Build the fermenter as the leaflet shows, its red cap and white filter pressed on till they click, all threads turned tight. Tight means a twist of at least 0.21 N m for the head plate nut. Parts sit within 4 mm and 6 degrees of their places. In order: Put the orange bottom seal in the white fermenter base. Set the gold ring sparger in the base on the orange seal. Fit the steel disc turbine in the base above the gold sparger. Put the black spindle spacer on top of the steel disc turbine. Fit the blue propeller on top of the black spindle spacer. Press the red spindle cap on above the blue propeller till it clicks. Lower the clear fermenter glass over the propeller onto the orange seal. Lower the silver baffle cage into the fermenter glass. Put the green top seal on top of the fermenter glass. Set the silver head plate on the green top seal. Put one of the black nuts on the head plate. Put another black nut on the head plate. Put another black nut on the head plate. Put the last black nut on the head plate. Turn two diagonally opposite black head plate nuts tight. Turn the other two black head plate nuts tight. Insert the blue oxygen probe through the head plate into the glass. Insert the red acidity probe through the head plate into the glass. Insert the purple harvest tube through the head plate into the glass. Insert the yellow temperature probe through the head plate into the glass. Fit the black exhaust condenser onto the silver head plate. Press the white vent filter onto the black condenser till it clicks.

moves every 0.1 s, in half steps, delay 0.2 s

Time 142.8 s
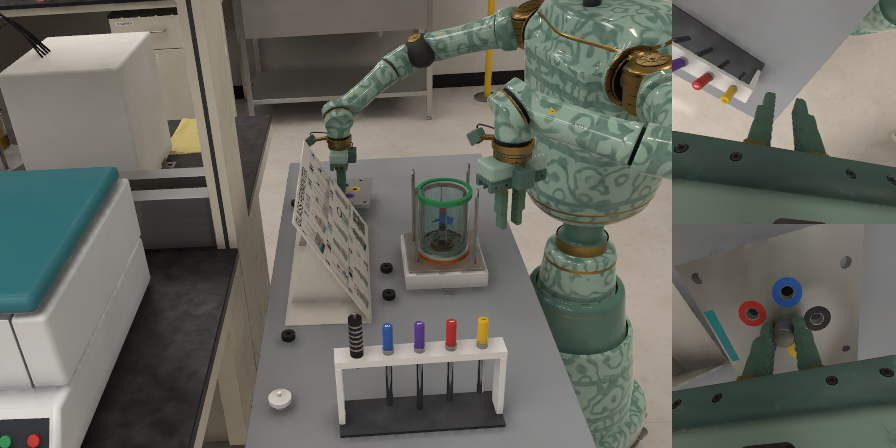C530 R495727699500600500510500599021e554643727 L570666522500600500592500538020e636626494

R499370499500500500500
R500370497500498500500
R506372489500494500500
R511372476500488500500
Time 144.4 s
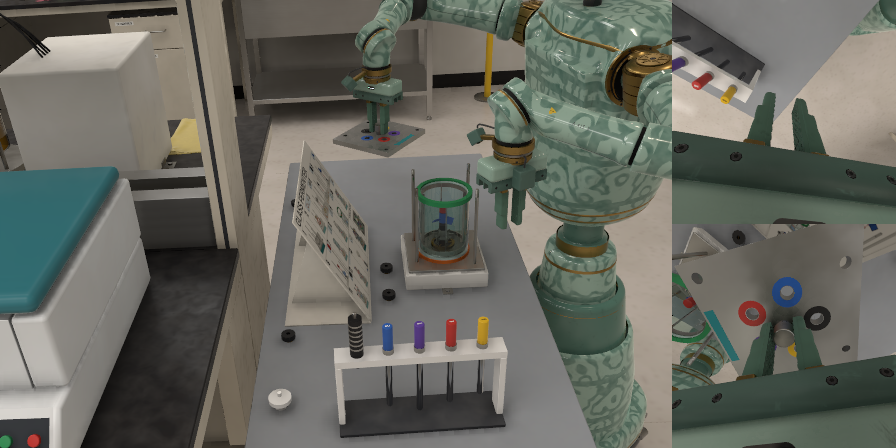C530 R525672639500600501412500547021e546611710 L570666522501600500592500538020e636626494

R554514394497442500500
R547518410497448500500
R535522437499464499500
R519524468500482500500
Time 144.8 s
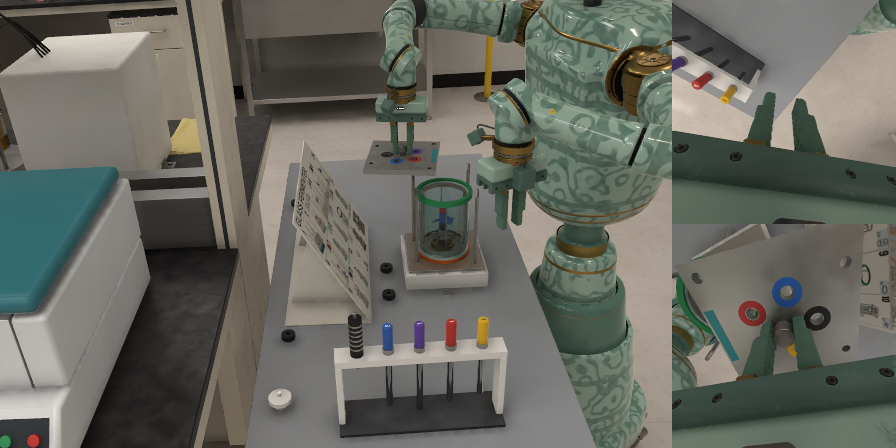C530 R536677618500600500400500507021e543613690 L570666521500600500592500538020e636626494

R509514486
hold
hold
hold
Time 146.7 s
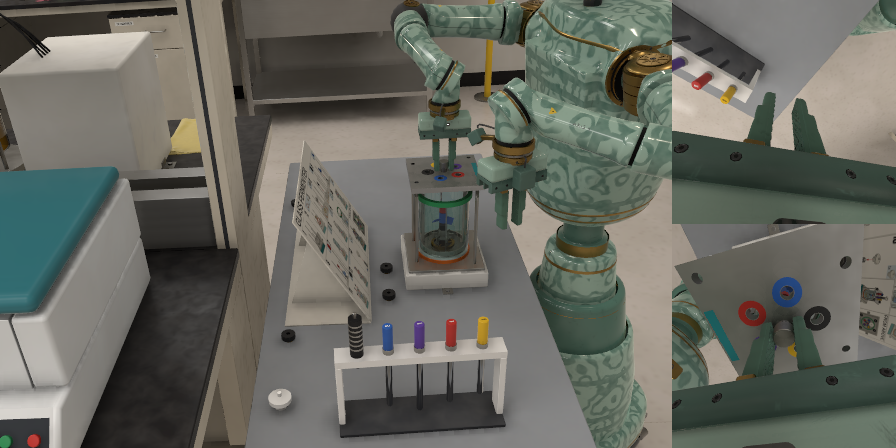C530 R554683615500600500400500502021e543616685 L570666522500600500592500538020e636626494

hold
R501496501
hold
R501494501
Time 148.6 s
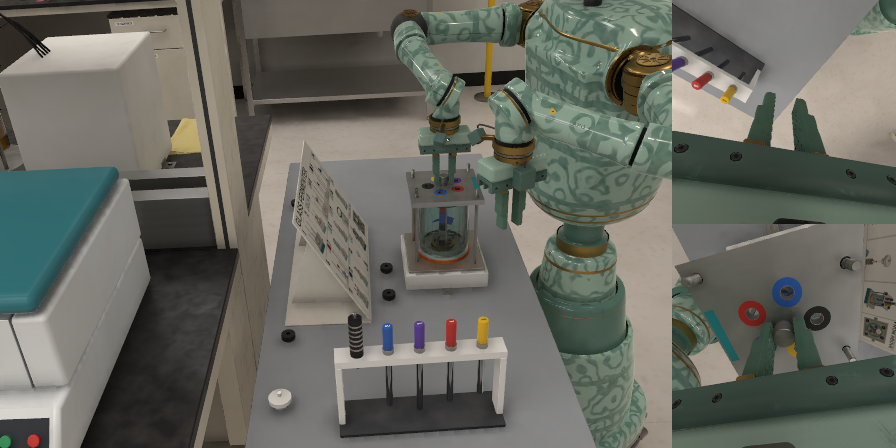C530 R554691615500600500400500503042e543621684 L570666522500600500592500538020e636626494

R500490500
R500474500
R501458501
R501444501
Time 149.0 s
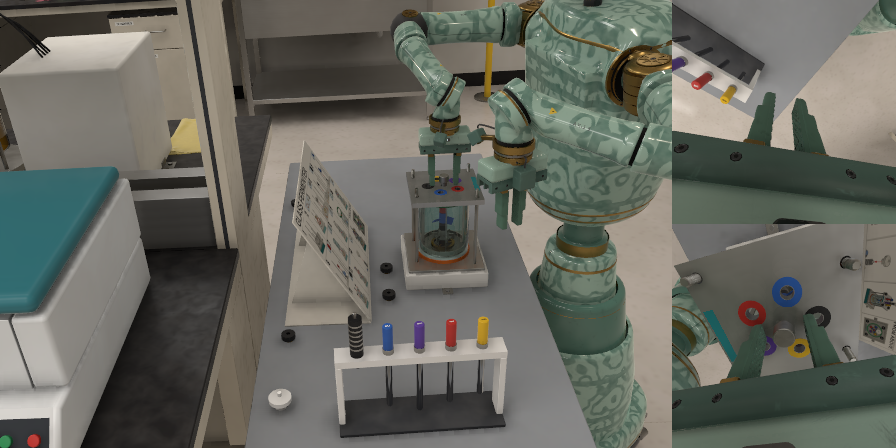C530 R554690615500600500400500503042e543620684 L570666522500600500592500538020e636626494

R500446500
R501456499
R500472500
R501488501
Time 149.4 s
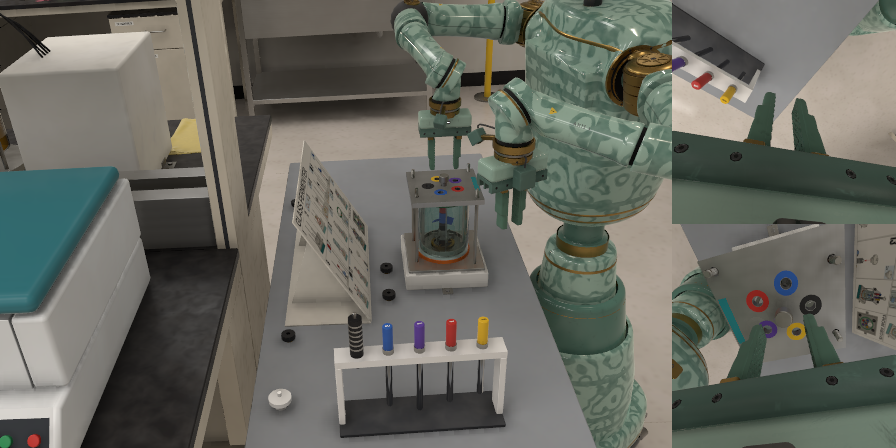C530 R554679615499600499400499502042e543613685 L570666522500600500592500538020e636626494

hold
hold
B500500501
B501501510
B502502526
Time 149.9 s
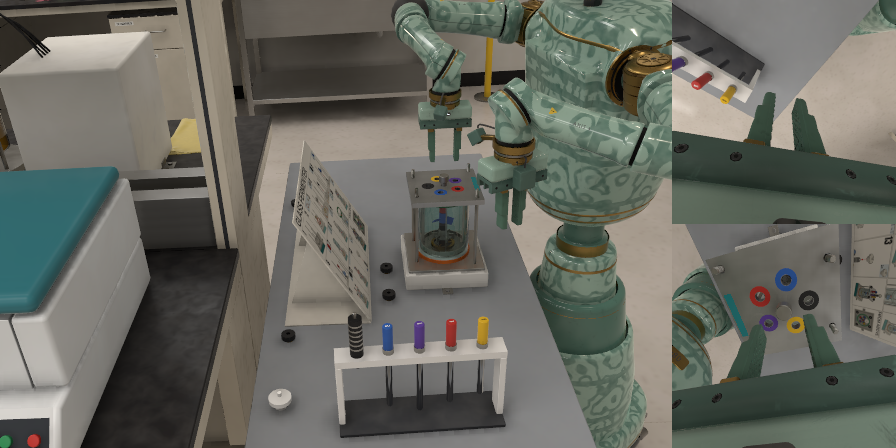C530 R554676615500600500400500502042e543612685 L570666522500600500592500538020e636626494

B503503543
B504503555
B504504561
B504504559
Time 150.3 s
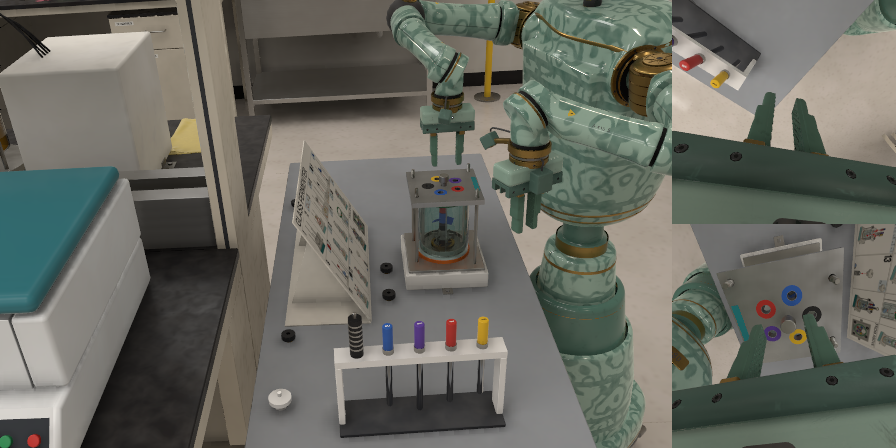C530 R556677605500600500400500493042e537612671 L581666514501600500588500547020e652626492

B503503550
B502502537
B501501520
hold
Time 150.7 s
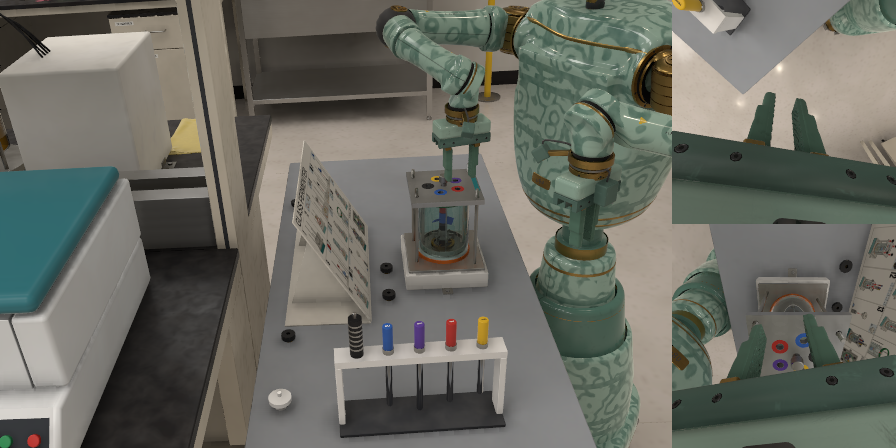C530 R561677588500600500403500476042e531612652 L601666502500600500579500561020e673626493

hold
hold
hold
R500498503500502500508
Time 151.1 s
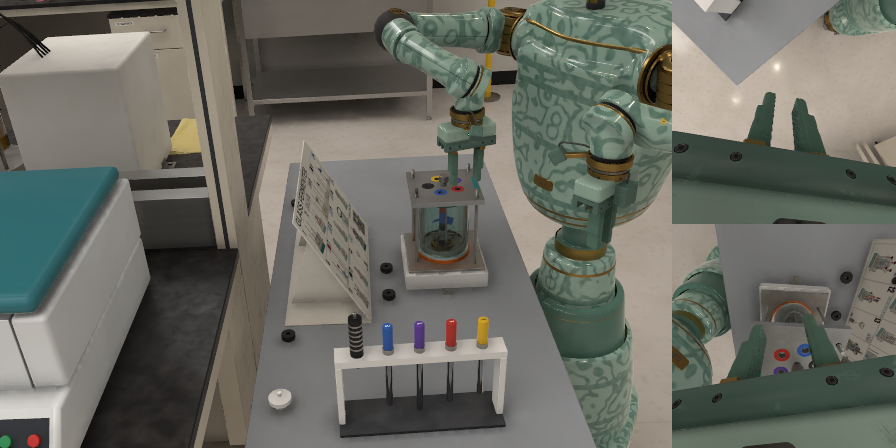C530 R561677587500600500403500474042e531612651 L603666502500600500578500563020e674626494

R490492515497508500500
R474486530496516498500
R454488554493526498500
R438492574492536500500
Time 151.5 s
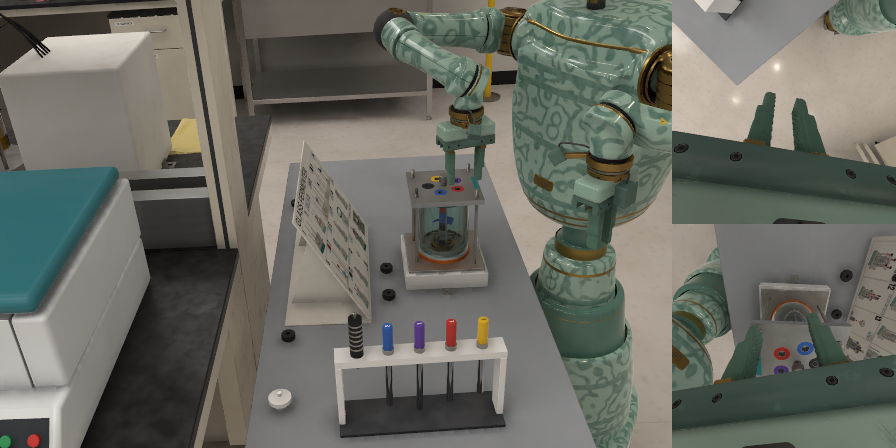C530 R560675589500600498402499479050e529612656 L603666501500600500578500563020e674626494

R429496585492542500500
R424498588489546500500
R422502589490546501500
R422504592491546503500
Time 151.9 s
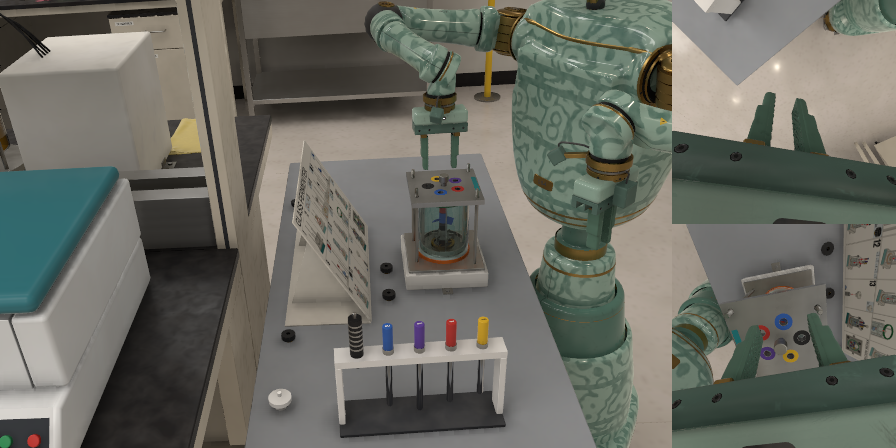C530 R546674605499600491400499507050e526614683 L603666502500600500578500563020e674626494

R422506589490546504500
R421506591489546505500
R421508591491546505500
R421508591493546507500
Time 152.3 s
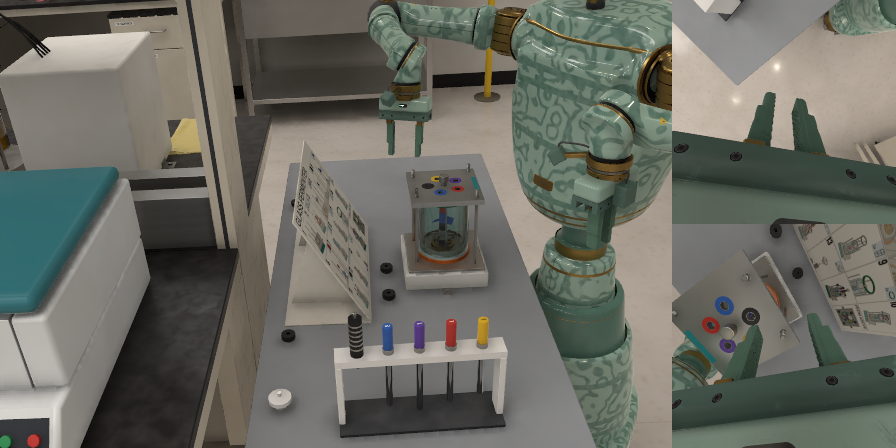C530 R528675625493598483409500541050e533618709 L603666502500600500578500563020e674626494

R422510589491546508500
R421510591493544510500
R419510592494544508500
R418510594493546510500
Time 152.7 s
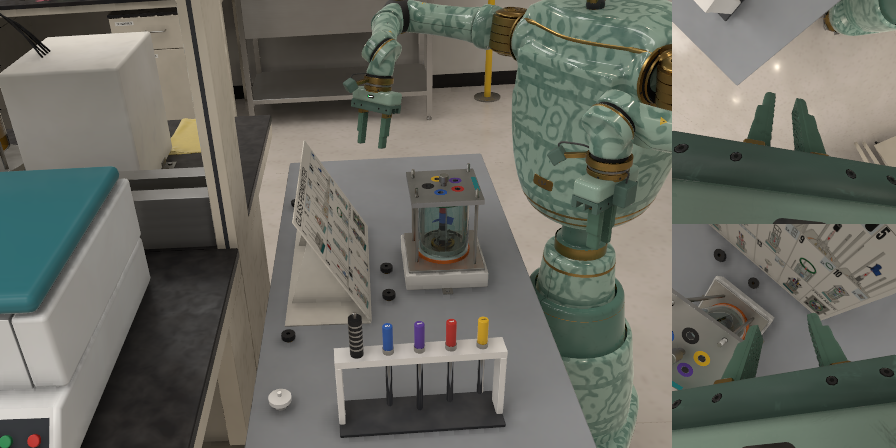C530 R511677646481596481429500570050e543622726 L603666502500600500578500563020e674626494

R419512592494546511500
R419512595497546511500
R421512594498546513500
R421512591498546513500
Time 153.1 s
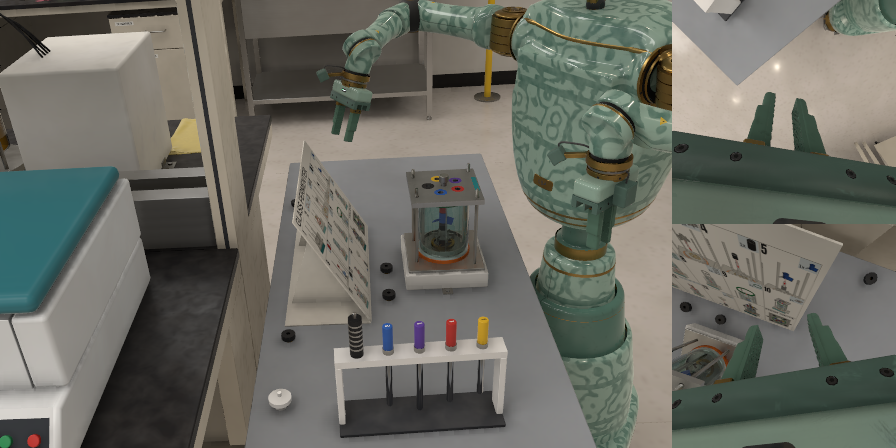C530 R493680667469594485458500591050e551625735 L603666502500600500578500563020e674626494

R422522589498544513500
R425534590498544513500
R432552583500540511500
R438570574501534510500e477508481
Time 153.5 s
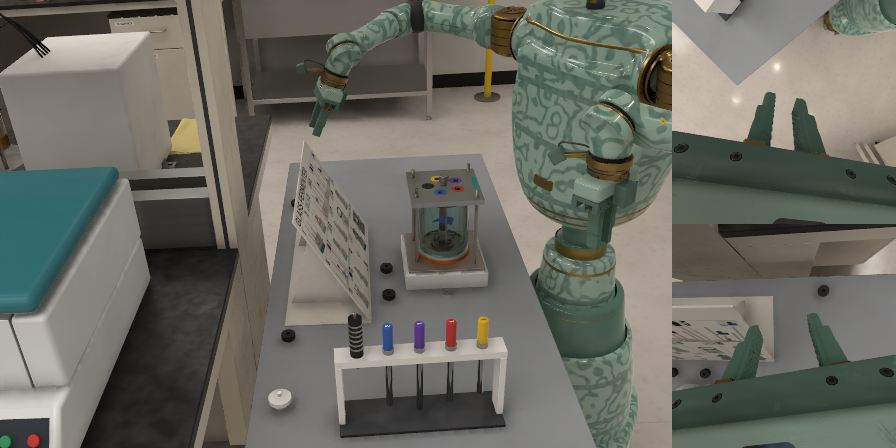C530 R476684687457590496491500600050e553626736 L603666502500600500578500563020e674626494

R453588555503526509500
R465600541501520507500
R479612525501514504500
R488618511500508503500
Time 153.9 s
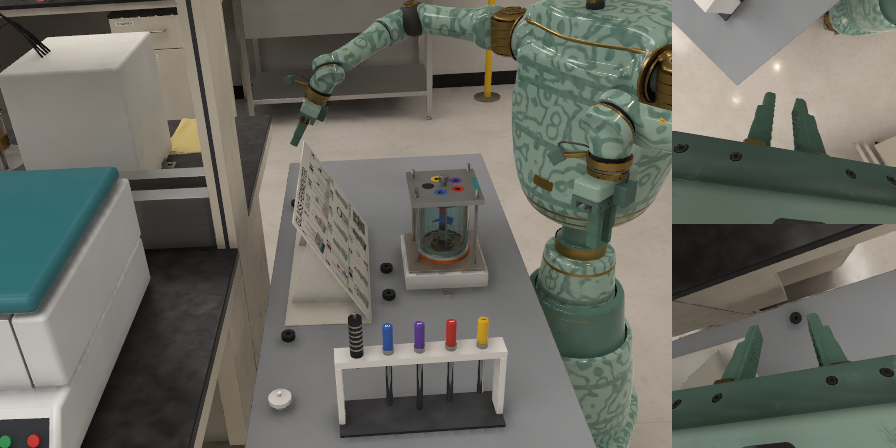C530 R464701703452588508516500599050e548630731 L603666502500600500578500563020e674626494

R496614501
R502604496
R503584494
R503556494
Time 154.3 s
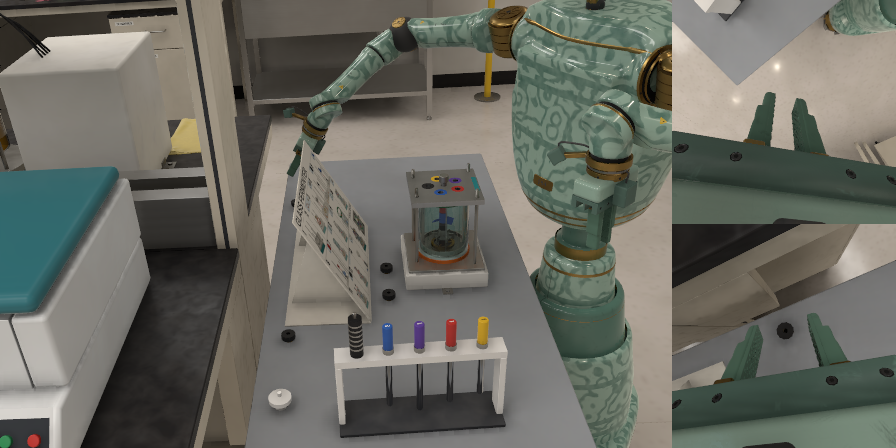C530 R461726706451587511521500598050e542640723 L603666502500600500578500563020e674626494

R502530496
hold
hold
hold
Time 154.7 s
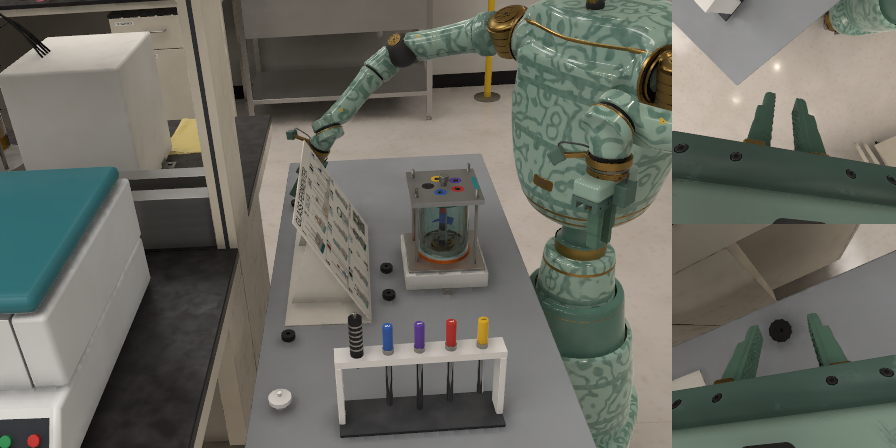C530 R461737706451587511521500598050e541644719 L603666502500600500578500563020e674626494

hold
hold
R500500497
hold
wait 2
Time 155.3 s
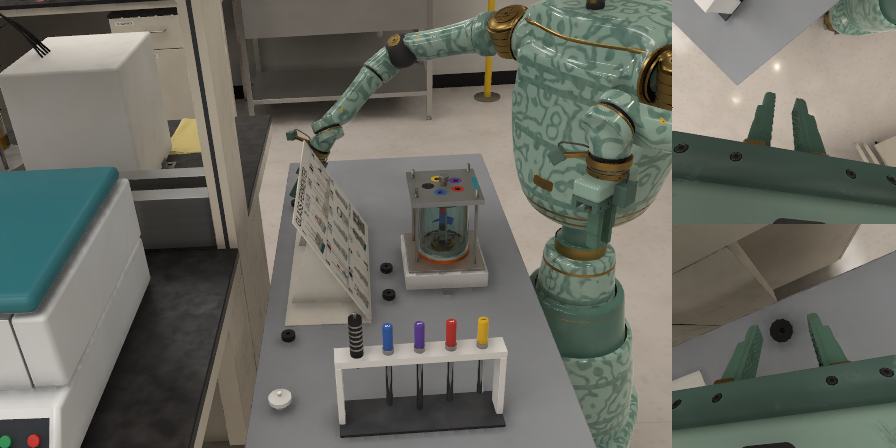C530 R461737705451587510521500598050e541644719 L603666502500600500578500563020e674626494

R497518494
R496536490
R497540491
R500532497e492518474
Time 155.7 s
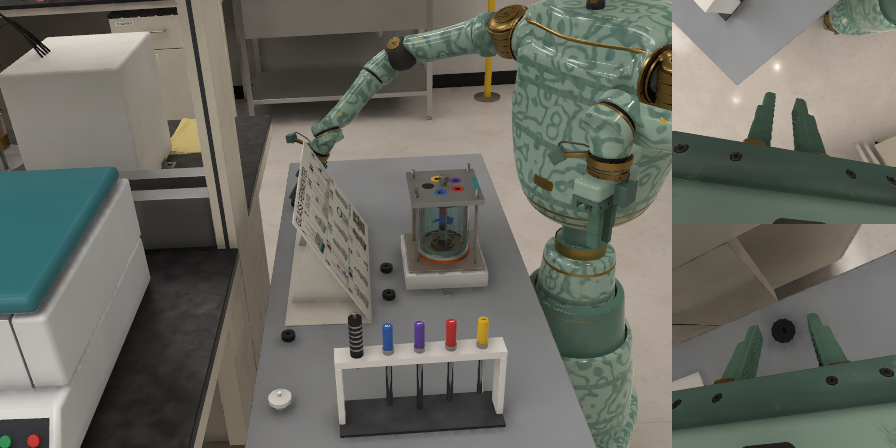C530 R461741704451587510521500598050e540647716 L603666502500600500578500563020e674626494

R501518501e495508486
hold
hold
hold
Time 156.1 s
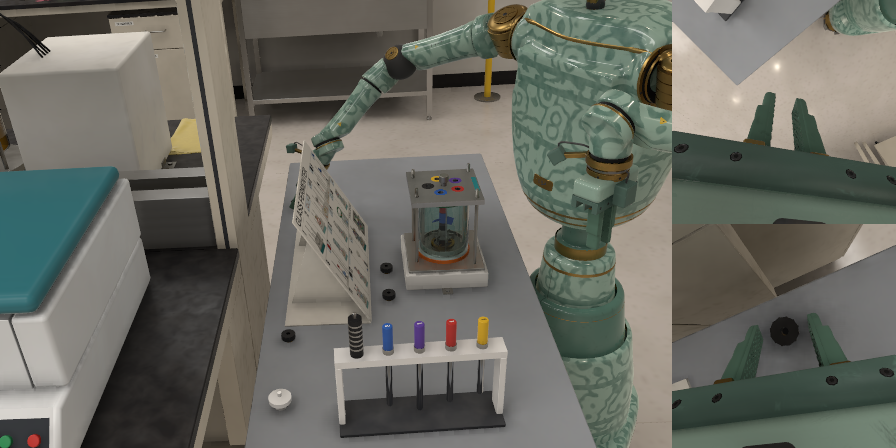C530 R460746704451587510521500598050e539650713 L603666502500600500578500563020e674626494

hold
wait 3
R501498501500500500460
R501498501500500500460
R500500500500500500465
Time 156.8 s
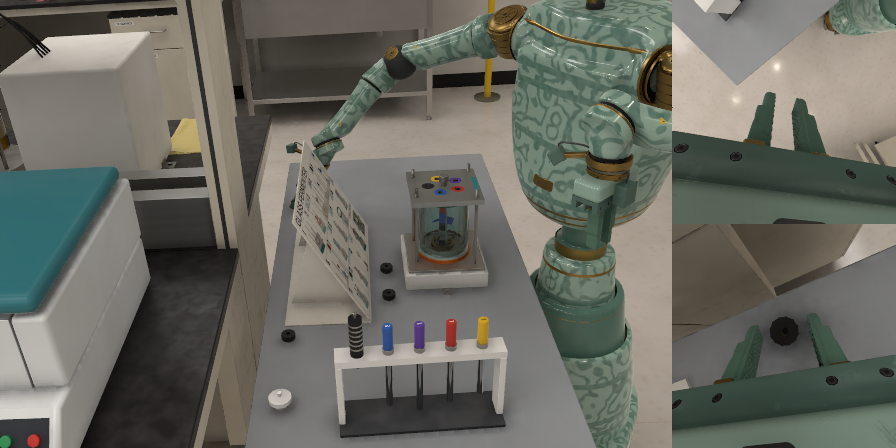C530 R460746704451587510521500598035e539650713 L603666502500600500578500563020e674626494

R500500500
R500488500
R500466500
R509438492500494500500
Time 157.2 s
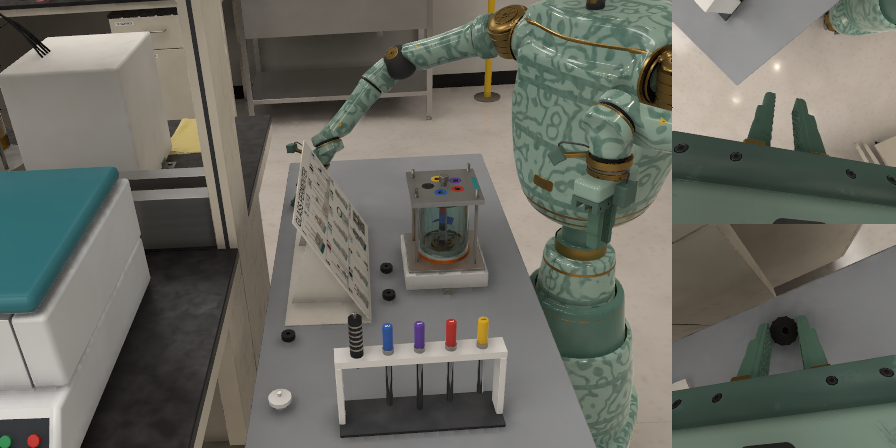C530 R460745704451587510521500598028e539649713 L603666502500600500578500563020e674626494

R522412477500482500500
R532398467500474500500
R537394460500470500500
R538390456499468499500
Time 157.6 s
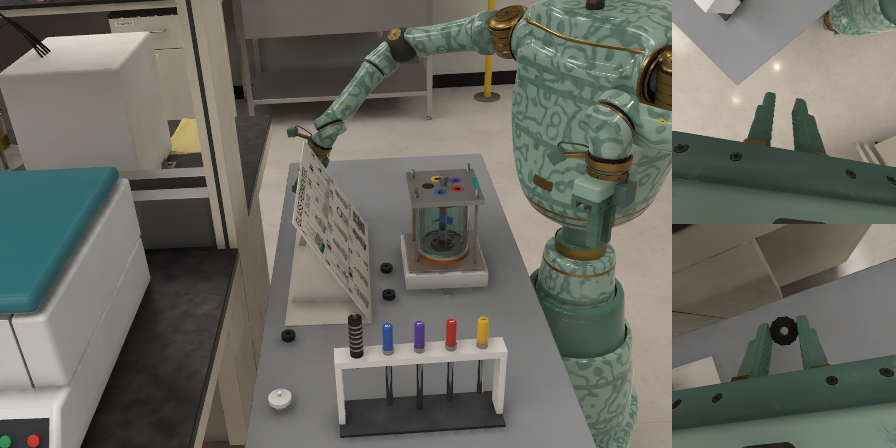C530 R464727699450586505509500600028e543638725 L603666502500600500578500563020e674626494

R540390455499466499500
R543394452500464500500
R545396449500462500500
R551400444499458499500
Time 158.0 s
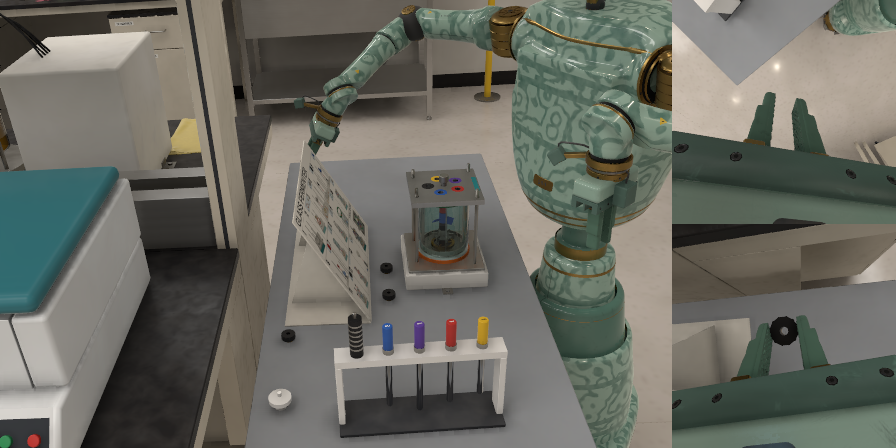C530 R473703689450586492484500599028e553629736 L603666502500600500578500563020e674626494

R557406435499452499500
R566420427501446499500
R578434419500440500500
R585452412499434499500
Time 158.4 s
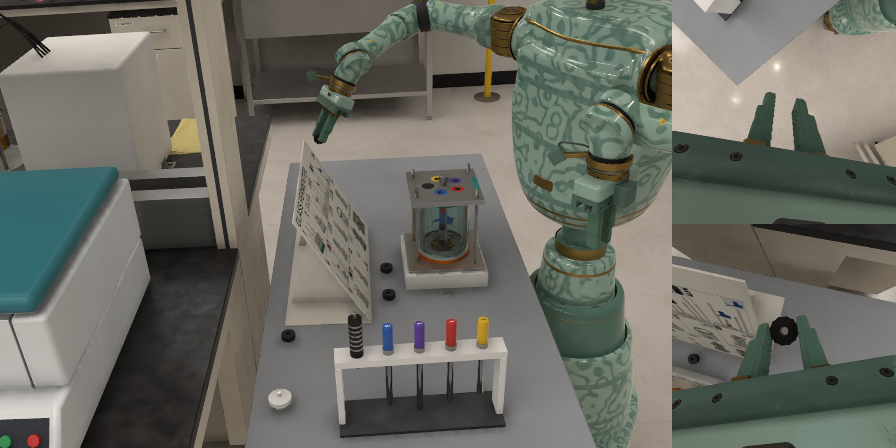C530 R486683676456587476451499587028e559626741 L603666502500600500578500563020e674626494

R589474408499430499500
R592490408499428499500
R596496407499428499500
R598502406499428499500e459496470
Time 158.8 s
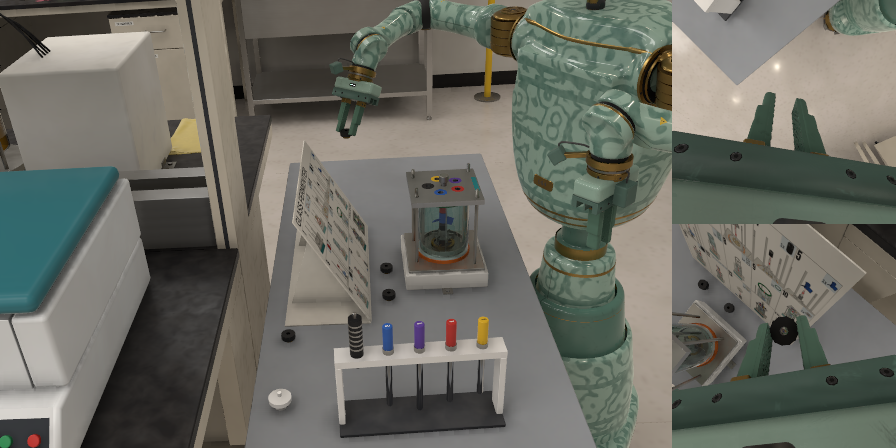C530 R505676656474587458414499551028e558625740 L603666502500600500578500563020e674626494

R596508407499426499500e450496456
R592512414499430499500e446496449
R590516421499434499500
R574516433500446500500
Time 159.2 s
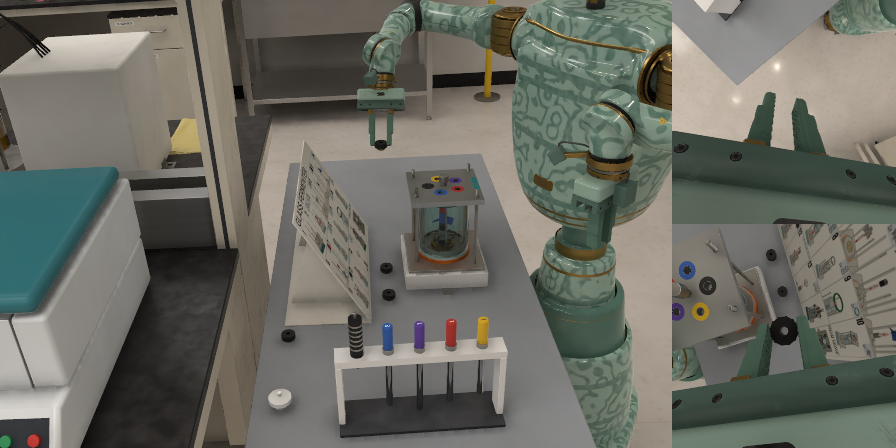C530 R526678636500587450400500500028e548624732 L603666502500600500578500563020e674626494

R551516455500462500500
R529512475499478499500
R513504491
hold
